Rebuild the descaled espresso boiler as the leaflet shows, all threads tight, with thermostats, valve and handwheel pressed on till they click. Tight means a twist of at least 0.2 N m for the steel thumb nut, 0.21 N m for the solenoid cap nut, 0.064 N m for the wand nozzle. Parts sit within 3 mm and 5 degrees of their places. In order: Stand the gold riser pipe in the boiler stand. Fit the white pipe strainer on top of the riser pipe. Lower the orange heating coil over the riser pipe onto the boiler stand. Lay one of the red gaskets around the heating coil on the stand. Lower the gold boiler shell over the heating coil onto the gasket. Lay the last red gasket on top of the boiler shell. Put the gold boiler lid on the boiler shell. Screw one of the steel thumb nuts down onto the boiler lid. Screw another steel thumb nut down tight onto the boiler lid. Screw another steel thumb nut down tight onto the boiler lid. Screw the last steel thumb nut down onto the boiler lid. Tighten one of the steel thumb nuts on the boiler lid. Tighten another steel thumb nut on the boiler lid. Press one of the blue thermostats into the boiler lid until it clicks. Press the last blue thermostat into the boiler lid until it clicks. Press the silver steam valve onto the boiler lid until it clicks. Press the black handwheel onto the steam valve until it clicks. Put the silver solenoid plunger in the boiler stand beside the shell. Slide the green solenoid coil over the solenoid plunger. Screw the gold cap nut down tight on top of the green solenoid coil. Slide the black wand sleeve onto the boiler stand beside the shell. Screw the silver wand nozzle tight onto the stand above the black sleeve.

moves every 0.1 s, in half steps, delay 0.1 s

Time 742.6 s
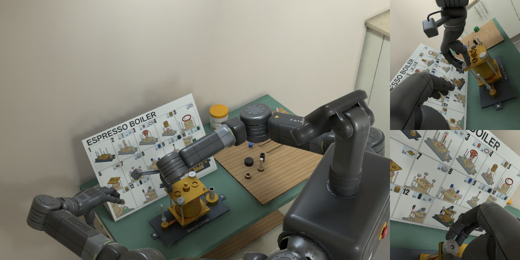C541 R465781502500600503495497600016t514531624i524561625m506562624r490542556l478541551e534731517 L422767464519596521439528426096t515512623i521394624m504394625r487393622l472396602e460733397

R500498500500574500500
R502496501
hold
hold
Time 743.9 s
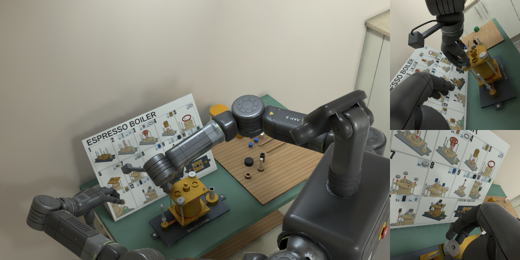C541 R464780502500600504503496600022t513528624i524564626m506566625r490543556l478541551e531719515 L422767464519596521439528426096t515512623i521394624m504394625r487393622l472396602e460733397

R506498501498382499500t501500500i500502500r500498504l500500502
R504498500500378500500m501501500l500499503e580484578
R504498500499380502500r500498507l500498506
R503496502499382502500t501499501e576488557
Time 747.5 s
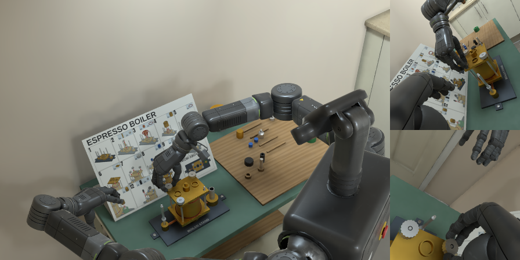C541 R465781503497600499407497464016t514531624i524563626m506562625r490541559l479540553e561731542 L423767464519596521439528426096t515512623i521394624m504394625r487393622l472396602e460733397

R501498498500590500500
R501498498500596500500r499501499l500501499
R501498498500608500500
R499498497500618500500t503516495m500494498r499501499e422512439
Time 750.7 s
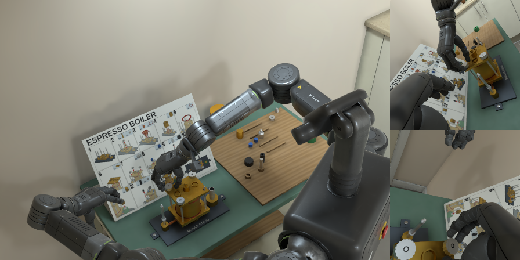C541 R466781503497600500401497490027t515526625i524568626m506568625r490540564l478540558e559714542 L423767464519596521439528426096t515512623i521394624m504394625r487393622l472396602e460733397

R499496502499434502500r500500501
R500496500499434502500l501499501e492564493
R501498498500426500500e480588479
R502500501502418501500e462592462
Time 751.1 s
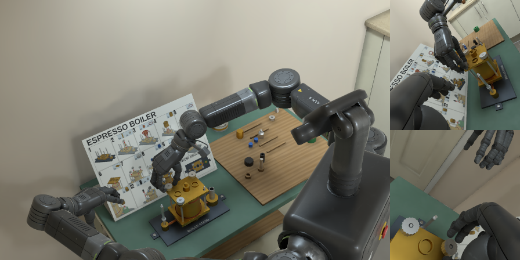C541 R465780503497600498416496446027t515526625i524568626m506568625r490540566l478540559e559721541 L423767464519596521439528426096t515512623i521394624m504394625r487393622l472396602e460733397

R502500501500410500500
R503500499500402500500
R501496498499404502500
R502496497499438502500
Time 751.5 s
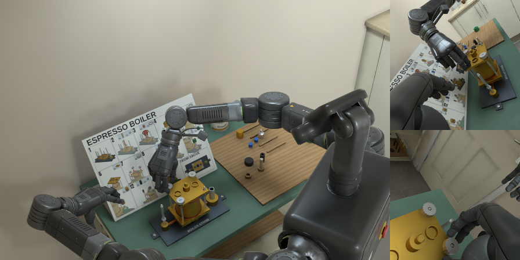C541 R465781503499600496463496407027t515526625i524568626m506568625r490540566l479539560e548733532 L423767464519596521439528426096t515512623i521394624m504394625r487393622l472396602e460733397

R503496499502474501500
hold
hold
hold
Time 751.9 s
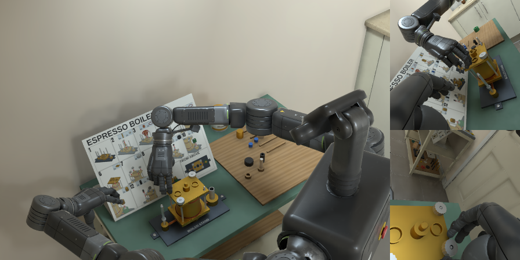C541 R465780503500600496490496401027t515526625i524568626m506568625r490540566l479539560e540732525 L422767464519596521439528426096t515512623i521394624m504394625r487393622l472396602e460733397

hold
hold
R502500501
hold
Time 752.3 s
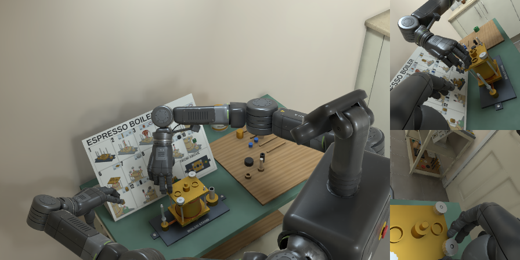C541 R465781503500600496490496401027t515526625i524568626m506568625r490540566l479539560e540732525 L422767464519596521439528426096t515512623i521394624m504394625r487393622l472396602e460733397

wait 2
Rt500503500i500495500m500497500
Rt500506500i500493500m500495500
R503498499500502500500i500493500m500495500
R503498499500504500500t500505500i499498499m500495500
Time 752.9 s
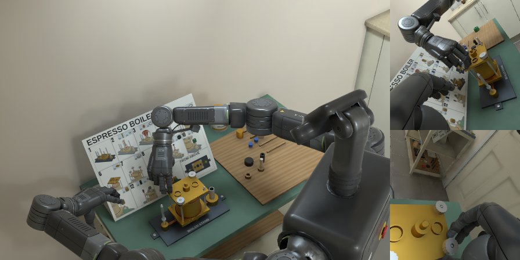C541 R465781503500600496490496401022t515529625i524565626m506565625r490540566l479539560e540732525 L422767464519596521439528426096t515512623i521394624m504394625r487393622l472396602e460733397

R503498502500510500500t500500499m500495500
R503498502500522500500t500504499i499494499m500499499
R503498502500556500500t501510497i499490498m500496498r500500498l500500499
R504498500502588501500t502516496i499488497m500494497r500500497l500500497
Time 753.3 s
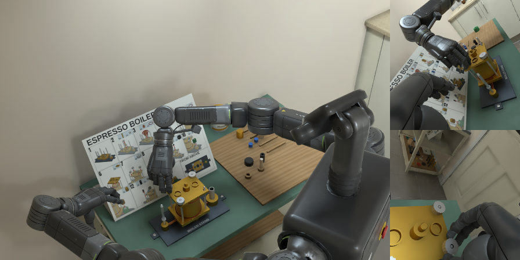C541 R465781503500600496482496402019t515530624i524564626m506562626r490540566l479539560e542733527 L422767464519596521439528426096t515512623i521394624m504394625r487393622l472396602e460733397

R506496501499596502500t503518494i498488496m500492497l501500497e579500563
R505496499499590502500r500500497
R504496498499586502500i497488496r500500497l501501497
R504496498499584502500t505516495
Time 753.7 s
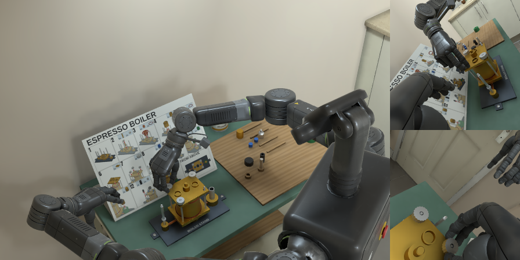C541 R465781503498600498429497430016t513532624i525563626m506562625r490540563l479539557e557733539 L423767464519596521439528426096t515512623i521394624m504394625r487393622l472396602e460733397

R504496498499580502500r500500497l500500498e518490513
R504496498500580500500r500500497l500500498
R502496497500584500500
R502496497500588500500
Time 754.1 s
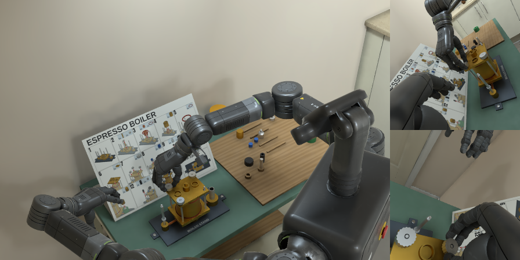C541 R465781503497600500402497481016t514532624i524563626m506561625r490540559l479540554e562730542 L422767464519596521439528426096t515512623i521394624m504394625r487393622l472396602e460733397

R502498497500596500500r499501498l500501499
R500498496500608500500
R500496496500618500500e420514438
R499496497500622500500r500501499l500501499
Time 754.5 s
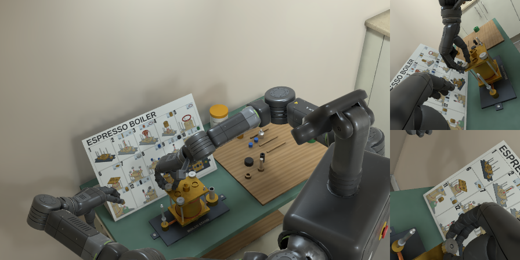C541 R465781503497600501411497546016t514532624i524563626m506561625r490541557l479541552e554733537 L423767464519596521439528426096t515512623i521394624m504394625r487393622l472396602e460733397

R498496496501620498500e412510411
R499498497501620498500e413482409
R499498497501620498500t506518494m500494497r500502499e418448410
R498498499501622498500e423442401
